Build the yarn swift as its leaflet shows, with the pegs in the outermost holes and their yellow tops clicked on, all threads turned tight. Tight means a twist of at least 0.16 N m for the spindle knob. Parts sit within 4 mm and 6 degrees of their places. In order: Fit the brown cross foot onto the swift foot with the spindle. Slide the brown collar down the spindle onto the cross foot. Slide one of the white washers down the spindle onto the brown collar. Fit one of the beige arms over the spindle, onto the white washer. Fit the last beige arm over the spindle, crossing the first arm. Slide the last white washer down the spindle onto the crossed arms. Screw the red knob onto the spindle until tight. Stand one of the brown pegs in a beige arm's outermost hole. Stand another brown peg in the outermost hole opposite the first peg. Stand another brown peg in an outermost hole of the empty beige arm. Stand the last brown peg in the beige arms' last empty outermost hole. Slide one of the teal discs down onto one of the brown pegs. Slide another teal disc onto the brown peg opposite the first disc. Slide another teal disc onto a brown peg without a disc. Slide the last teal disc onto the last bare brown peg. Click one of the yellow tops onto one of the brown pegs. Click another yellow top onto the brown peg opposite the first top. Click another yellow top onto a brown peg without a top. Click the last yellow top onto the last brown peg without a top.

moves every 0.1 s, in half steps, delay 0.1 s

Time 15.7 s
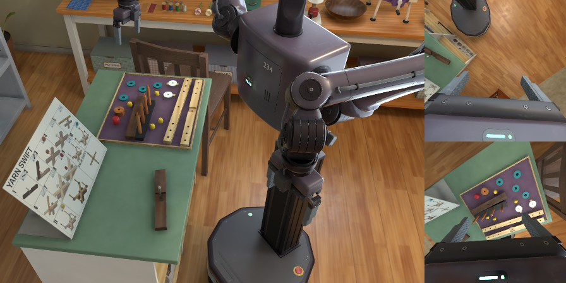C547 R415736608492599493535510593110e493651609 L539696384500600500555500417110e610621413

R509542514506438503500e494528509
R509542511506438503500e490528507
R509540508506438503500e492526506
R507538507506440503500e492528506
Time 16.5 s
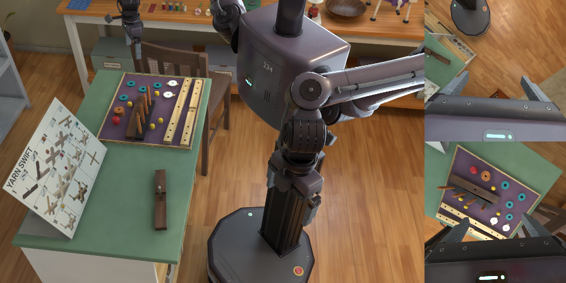C547 R417754612496600495445502583110e490663611 L539696384500600500555500417110e610621413

R504530501504450501500e493520501
R506526503504452501500e492518500
R506524500503454500500e490514499
R506522500504458499500e490514499
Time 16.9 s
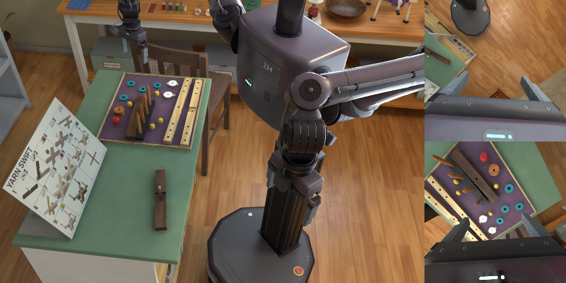C547 R417761613497600496417500556110e488666611 L539696384500600500555500417110e610621413

R503518500504460499500e490516499
R501516499503464500500e489512497
R503516500503468500500e493510499
R506512500503472500500e493510499
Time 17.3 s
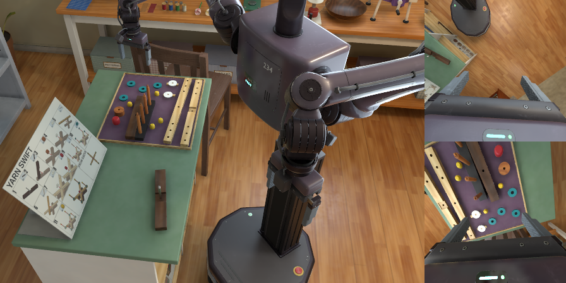C547 R417766613499600498404500530110e487669611 L539696384500600500555500417110e610621413

R504510499501476499500e493510499
R503508500501480499500e491506497
R501506499501484501500e496506499
R503504500501488501500
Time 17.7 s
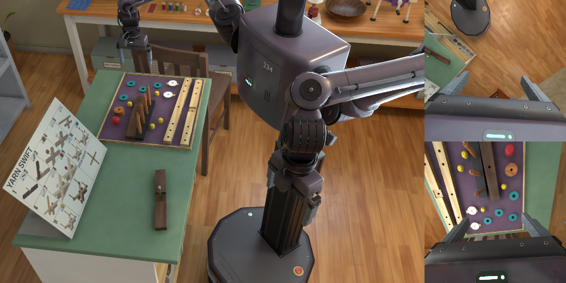C547 R417769613500600500401500512110e486671611 L539696384500600500555500417110e610621413

R503502500500492500500
R504500499
hold
hold
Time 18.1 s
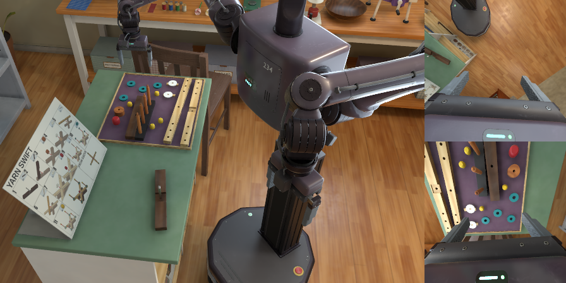C547 R417769613500600500400500507110e486671611 L539696384500600500555500417110e610621413

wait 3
R504496499
hold
R504496499
hold
hold
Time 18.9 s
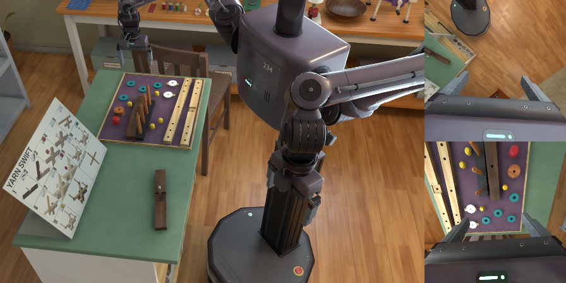C547 R418769613500600500400500507110e486670611 L539696384500600500555500417110e610621413

R503486500500514500500
R503474500500530500500
R503480500500538500500e499494499
R501492499500538500500
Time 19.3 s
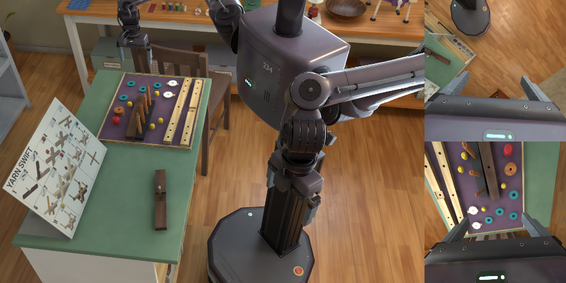C547 R418766613500600500403500526110e487670611 L539696384500600500555500417110e610621413

R501500501500538500500
R500502500500538500500
R500504500500536500500
R503504500501536501500
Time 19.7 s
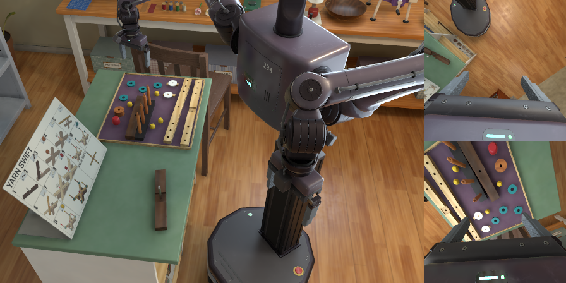C547 R417766613500600500415501553110e486670611 L539696384500600500555500417110e610621413

R503504500501538501500
R503504500500538500500
R503504500500536500500
R501504501500538500500
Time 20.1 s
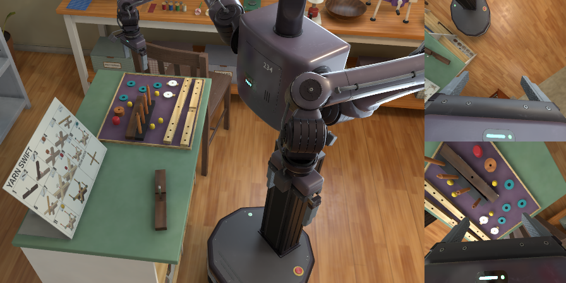C547 R417768613500600500434500575110e486671611 L539696384500600500555500417110e610621413

R500504500500538500500
R500504500500536500500
R503504500500536500500
R503504500500538500500
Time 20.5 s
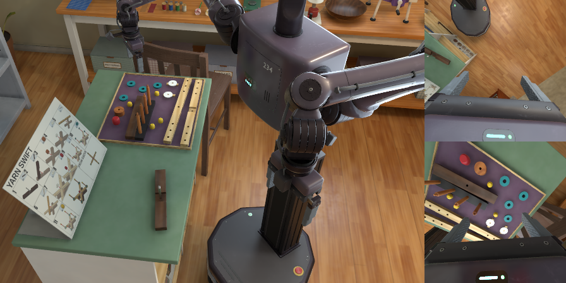C547 R417769613500600500458500591110e485671611 L539696384500600500555500417110e610621413

R503504500500538500500e497510500
R501504499501538501500
R500504500501536501500
R501504501500536500500
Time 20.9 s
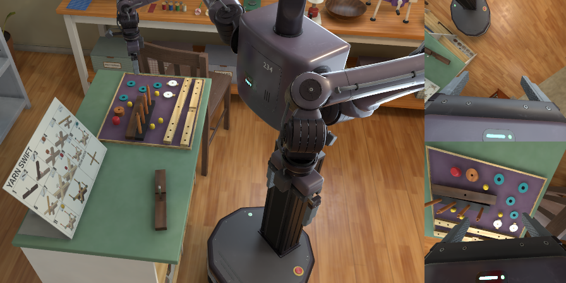C547 R416770613500600500483500599110e485673611 L539696384500600500555500417110e610621413

R503504500500538500500
R503504500500538500500
R501506501500536500500
R501508501500536500500
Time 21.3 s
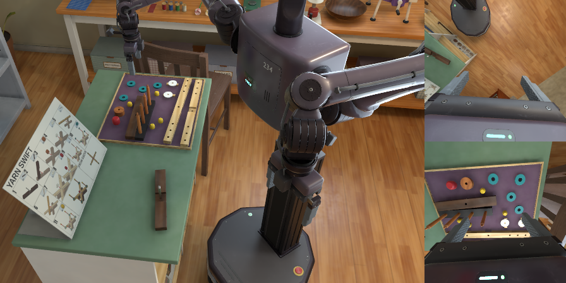C547 R416772614501600500516500599110e484673611 L539696384500600500555500417110e610621413

R503514500501538501500
R501518499501534501500
R503510500500520500500
hold
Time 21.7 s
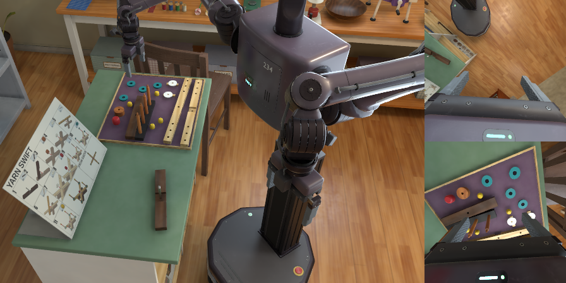C547 R416776614501600500537499593110e483674610 L539696384500600500555500417110e610621413

R503498500
hold
Re503508503
R503496500 L504506499
Re506514503 L504514499e496510501
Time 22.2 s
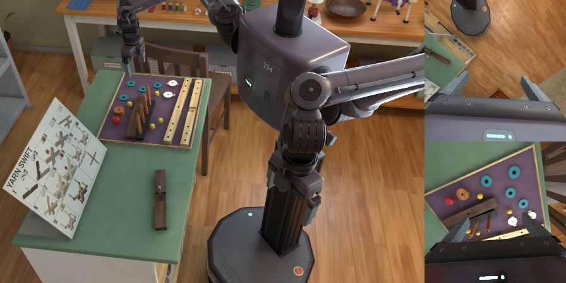C547 R416776614500600500538500592110e483675610 L539696384500600500555500417110e610622413

Re507522504 L504524499e496520501
Re509528503 L504528501e497528500
Re509528503 L503528500e497530500
Re506526503 L504526499e497528500
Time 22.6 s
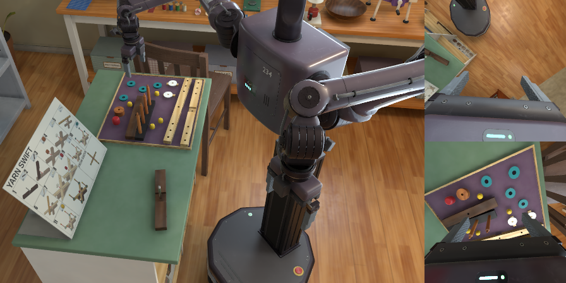C547 R416775614500600500538500592110e485679611 L540701384500600500555500417110e610626413

R501500499e504520501 L504520499e497520500
R501500499 L503510500e497510500
Le497502497
hold
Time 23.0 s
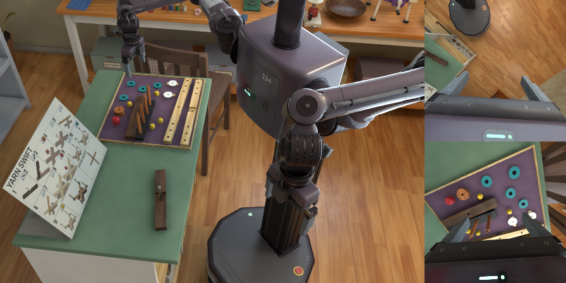C547 R416776614500600500538500592110e486683611 L539705384500600500555500417110e610630413

hold
hold
R510496501499502501500
R538490518499512501500e534478511
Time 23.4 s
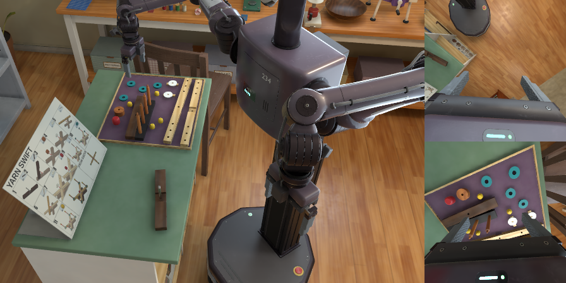C547 R416776614500600500538500592110e486683611 L539705384500600500555500417110e610630413

R571484539500524500500e560458516
R591496547500528500500e571462516
R595514548499530501500
R595524548499530501500
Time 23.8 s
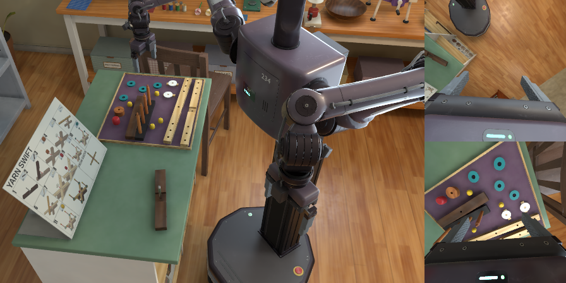C547 R432775622500600500554500584110e501676615 L540705384500600500555500417110e610630413

R591526547500528500500 L501500499
R577524542500524500500
R563522533500520500500e542504502
R547522523500516500500
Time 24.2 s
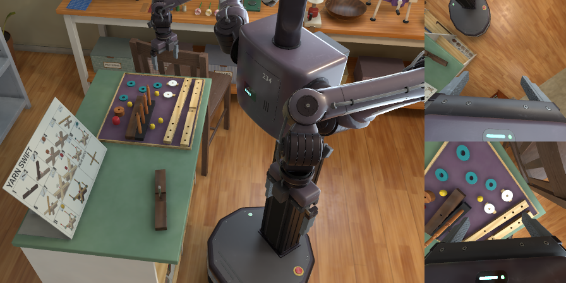C547 R448780631500600500569501573110e511674615 L540705384500600500555500417110e610630413

R533522515500510500500
R518512507
hold
hold
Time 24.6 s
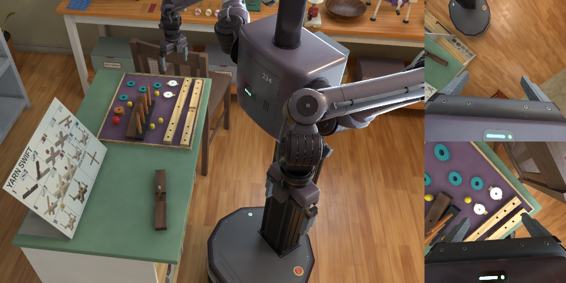C547 R456785635500600499575501567110e516675616 L540705384500600500555500417110e610630413

hold
B499499504
B494495516
B487489532
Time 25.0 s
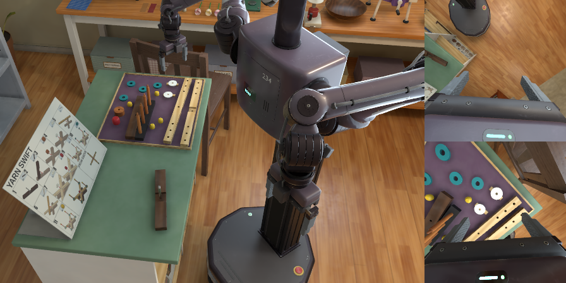C547 R453784633500600500573500568110e514675616 L542706384500600500557500418110e612630415

B481483546
B478479557
B475476564
B474476567
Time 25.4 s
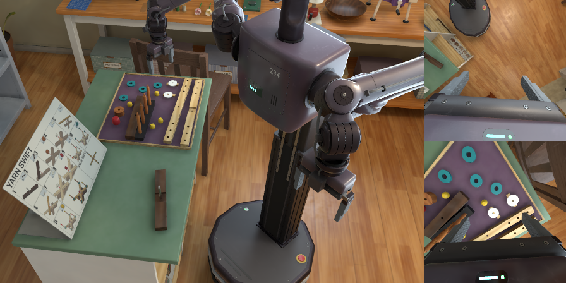C547 R436784627500600499561501580110e499675620 L566705397500600500570500428110e630630439

B475477564
B479479557
B483483546
B488489532
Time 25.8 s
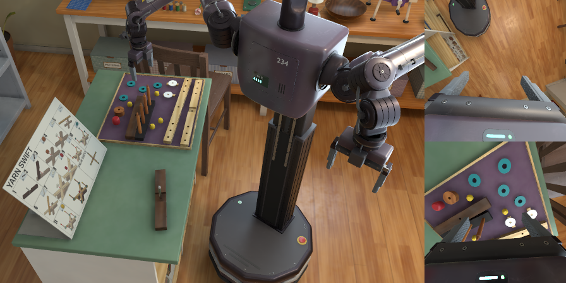C547 R419785617500600499546501589110e481675620 L587705413500600500581500442110e642630465

B494495516
hold
hold
hold
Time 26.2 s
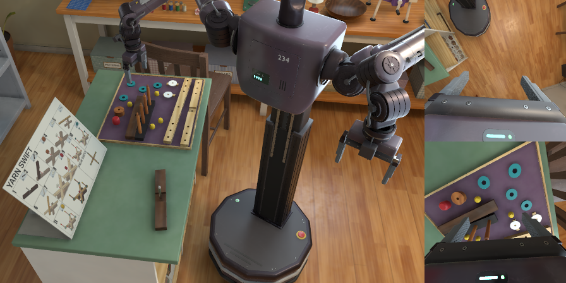C547 R416784614500600499543501590110e479675620 L590705415500600500583500444110e644631469

hold
hold
hold
hold
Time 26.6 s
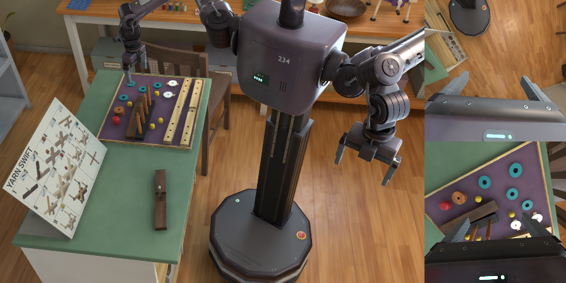C547 R416785614500600499543501590110e479675620 L590705415500600500583500444110e644630469

R503498500
hold
R503498500500500500460
R503488500500490500460
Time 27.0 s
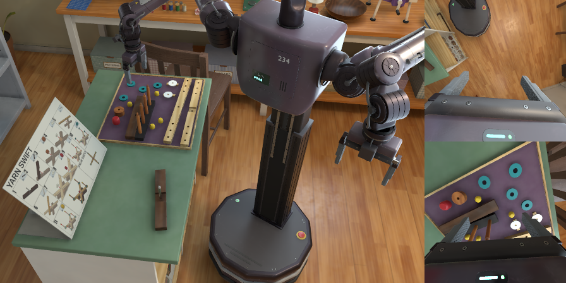C547 R416785614500600499543501590110e479675620 L590705415500600500583500444110e644630469

R503474500500474500460
R504474501501466501500
R506484500501464501500
R504492499500462500500
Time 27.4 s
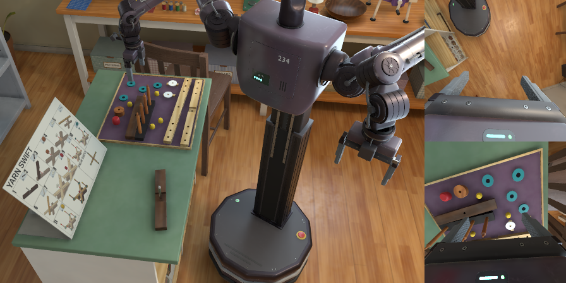C547 R416780614500600500521500598104e479671619 L590705415500600500583500444110e644630469

R503496497500462500460
R501500499500464500464e497494497
R503500500500464500500
R503500500500464500500
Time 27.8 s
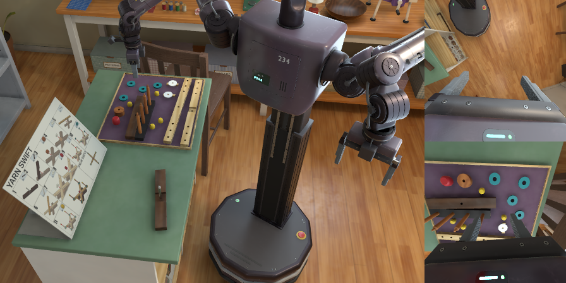C547 R416780614500600500492500600054e478669618 L590705415500600500583500444110e644630469

R504498499500462500500
R504498499500462500500
R503500500500464500500
R503500500500464500500e499496499
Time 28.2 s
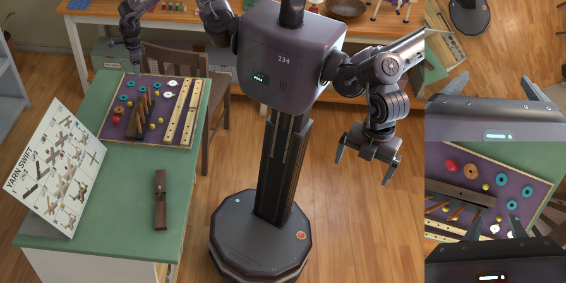C547 R417780614500600500464500593054e476666617 L590705415500600500583500444110e644630469

R506500500499464501500
R506500500499464501500
R504500501500464500500
R503498497500464500500
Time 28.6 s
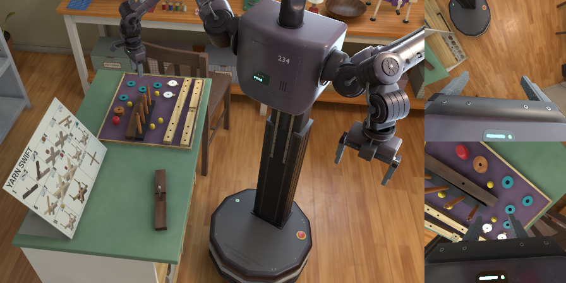C547 R417781614500600500439500579054e476664616 L590705415500600500583500444110e644630469

R503498497500464500500
R503502500500462500500
R504504501500462500500
R506508500500464500500e493498496
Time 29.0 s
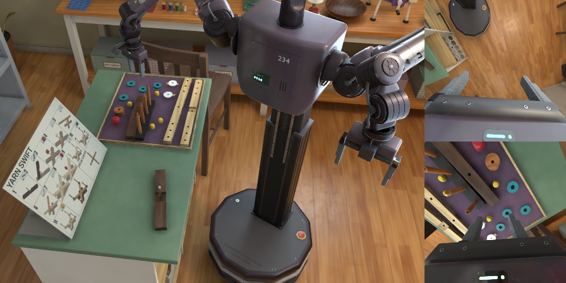C547 R417782613500600500419500558054e474662614 L590705415500600500583500444110e644630469

R504512499499464501500e494502497
R503516500499464501500e489502494
R503524500500464500500e482506493
R503544500500464500500
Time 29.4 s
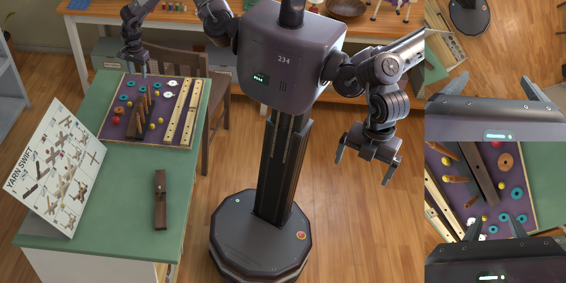C547 R417786613500600500406500533054e471663613 L590705415500600500583500444110e644630469

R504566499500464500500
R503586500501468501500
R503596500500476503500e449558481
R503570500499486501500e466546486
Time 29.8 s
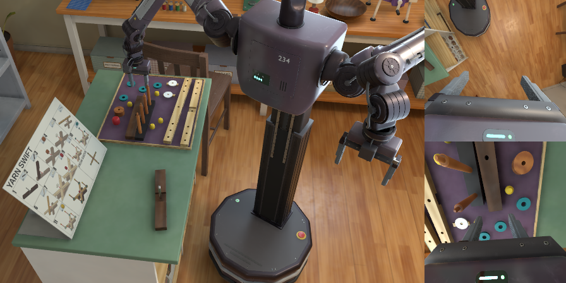C547 R418802613500600500401500511054e463668610 L590705415500600500583500444110e644630469

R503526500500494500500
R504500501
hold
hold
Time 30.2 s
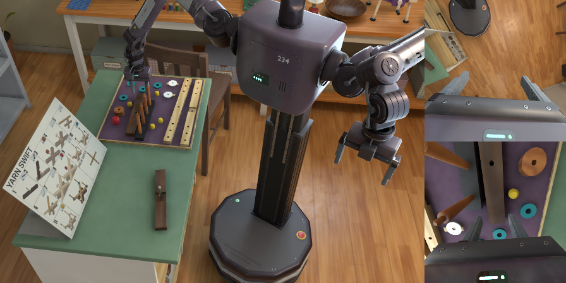C547 R418808613500600500400500507054e459674608 L590705415500600500583500444110e644630469

hold
R497500511
R495500523
R497500517
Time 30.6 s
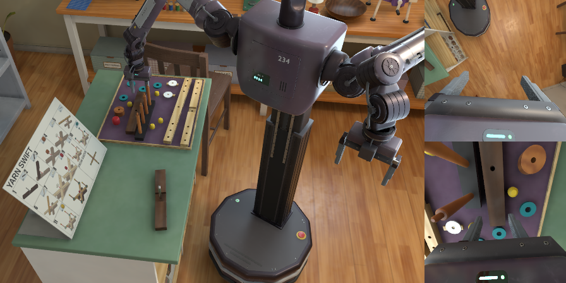C547 R417808615500600500400500507054e458675608 L590705415500600500583500444110e644630469

hold
hold
hold
R501508504501502501500
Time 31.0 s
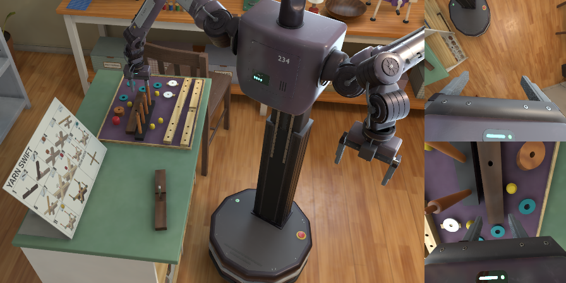C547 R417808616500600500400500507054e458675608 L590705415500600500583500444110e644630469

R501520507
R501526504
R501528501
R501528501
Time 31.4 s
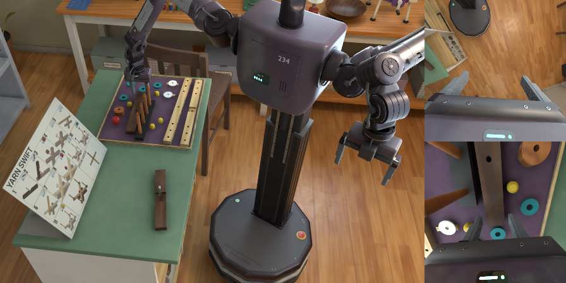C547 R417814617500600500400500508054e455679606 L590705415500600500583500444110e644630469

R503524500
R503512500
hold
R503498500
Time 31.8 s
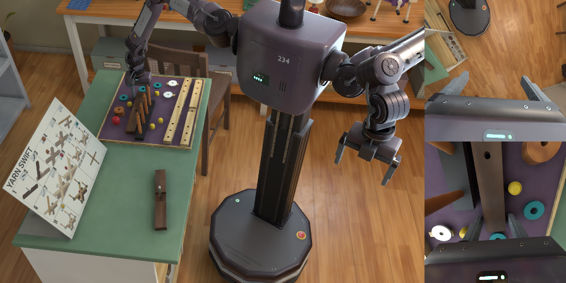C547 R416817617500600500400500508054e453681604 L590705415500600500583500444110e644630469

R503498500499500501460
R503498500499500501460
R503498500500500500460
hold
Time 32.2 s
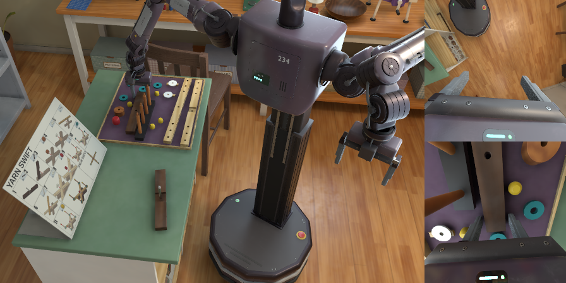C547 R417817617499600500400499508052e453681605 L590705415500600500583500444110e644630469

R501498501500500500460
R501498501500500500490
R503498500500500500490
R503498500500500500490
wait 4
R503490500
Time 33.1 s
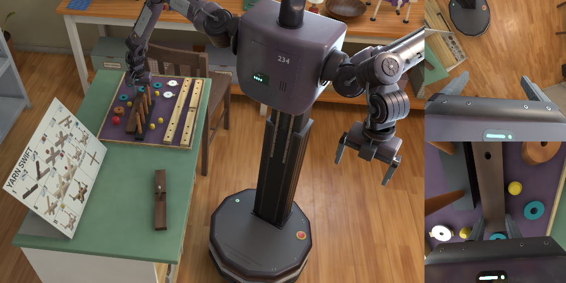C547 R417817617500600500400500508040e453681604 L590705415500600500583500444110e644630469

R503478500
R501466501
R501454501
R503442500
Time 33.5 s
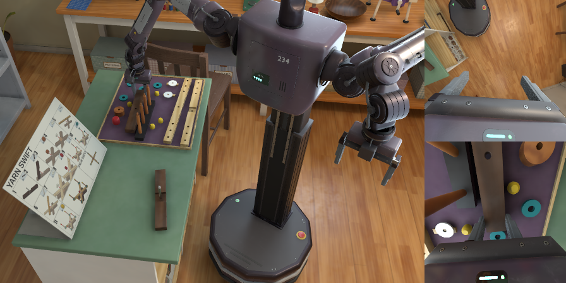C547 R416812617500600500400500508040e457676607 L590705415500600500583500444110e644630469

R503430500
R503418500
R504412499e544448515
R507414490500502500500e545452514
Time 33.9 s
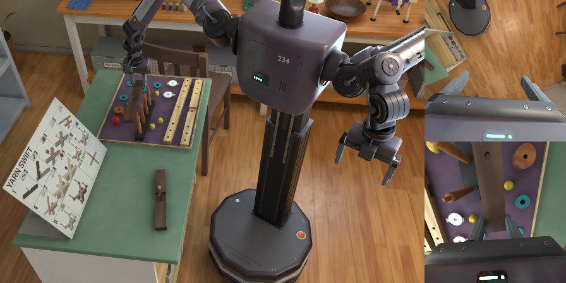C547 R416798617500600500400500508040e462667609 L590705415500600500583500444110e644630469

R511422477499506501500
R521440453499514501500
R527462429499522499500
R533482412499526499500
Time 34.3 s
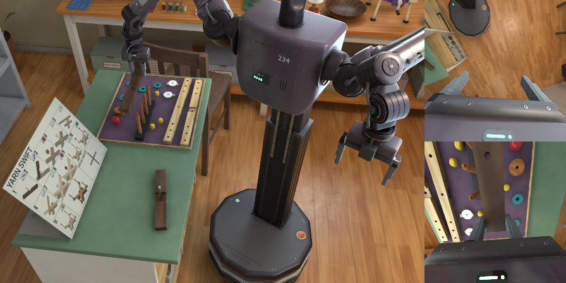C547 R420781609499600501401499516040e473656611 L590705415500600500583500444110e644630469

R536494406499526499500
R536500403497526500500e504514507
R538502403499528501500e499518507
R540500405499528501500e489520503
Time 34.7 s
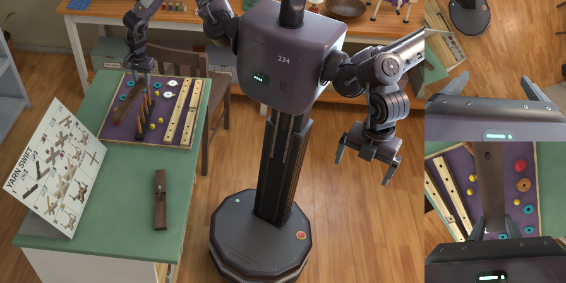C547 R426780590500600501406499533040e474657612 L590705415500600500583500444110e644630469

R539500406497526500500e479524499
R537500405497526500500e470528493
R537500405499528499500e462536491
R537502405499528499500
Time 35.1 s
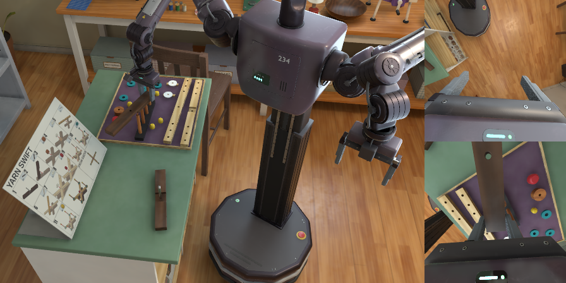C547 R433780569499600501415499553040e470662612 L590705415500600500583500444110e644630469

R537506405497526500500
R539510406499526501500
R539510406499528501500
R537512405499528501500
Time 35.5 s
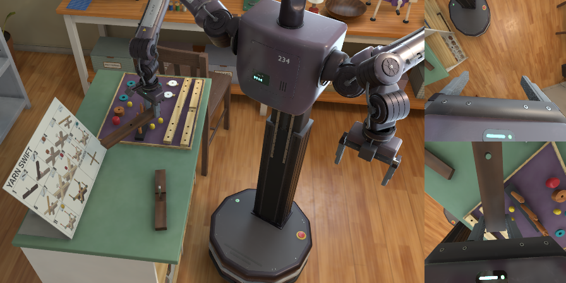C547 R442782545500600500430500571040e454675604 L590705415500600500583500444110e644630469

R537514405499526501500
R536514406500526500500
R537514408500528500500
R537514408499528501500
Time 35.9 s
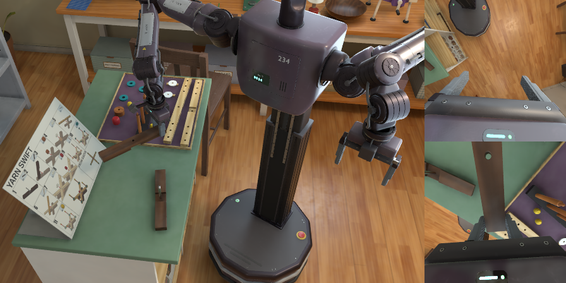C547 R449786523500600501446499584040e440690587 L590705415500600500583500444110e644630469

R537512408499526501500
R537512405499526501500
R539514406499528501500e477540389
R536514412499526501500e483514388
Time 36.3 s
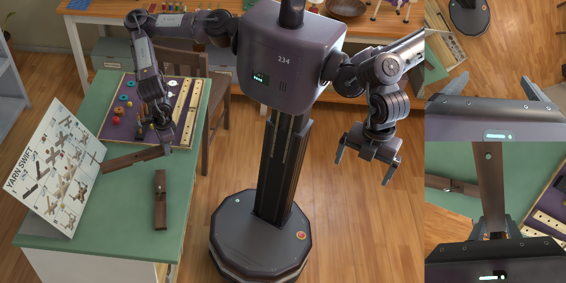C547 R457789502500600501466499594040e433702565 L590705415500600500583500444110e644631470

R532510416499524501500e490500393
R529510428500520500500e496490404
R523510442499518501500e502488421
R519512455499514501500e505492438
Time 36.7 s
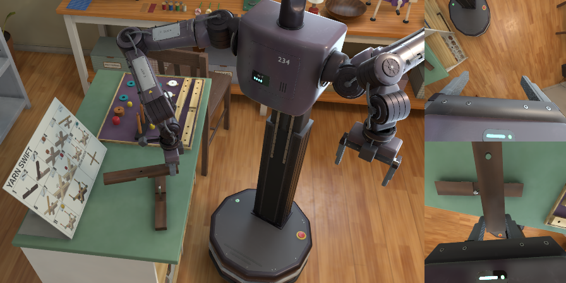C547 R463792484500600501483499598040e431701544 L590705415500600500583500444110e644630470

R514514466499510501500e507500453
R508512477499508501500
R507508487
R503504494
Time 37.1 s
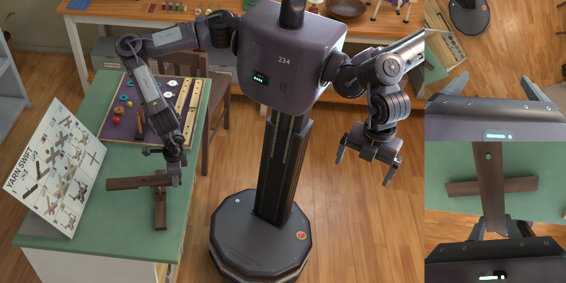C547 R466796477500600501490499600040e432702536 L590706415500600500583500444110e644631470

hold
R500498503500502500500
hold
hold
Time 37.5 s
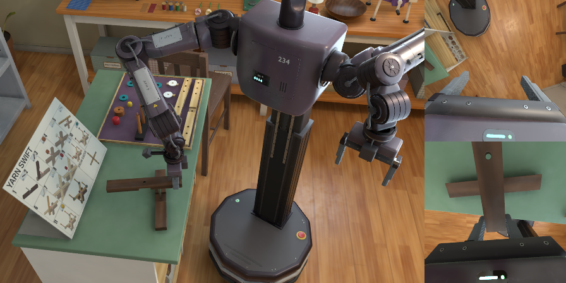C547 R466796476500600501491499600040e433702536 L590705415500600500583500444110e644631470

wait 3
R497500503
hold
hold
R500498503
